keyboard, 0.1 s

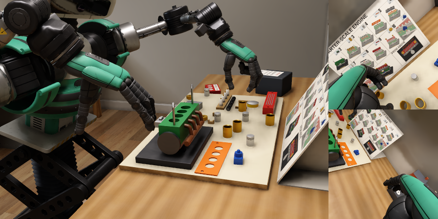R -100 229 581, 1 100 1, 99 -1 16, 96, tips 15 -12 123, 21 106 124, 4 106 125, -13 107 122, -28 104 102. L 204 298 1004, -1 100 0, -89 -1 45, 38, tips 15 -20 124, 24 -73 126, 6 -74 125, -10 -40 66, -22 -39 60. Base. Camera 1256, -2 34 94, 100 6 0

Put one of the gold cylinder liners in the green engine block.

L> d17 f14 w7 e1 x3 thumb 0 -3 0 index 0 2 -1 middle 0 1 -1
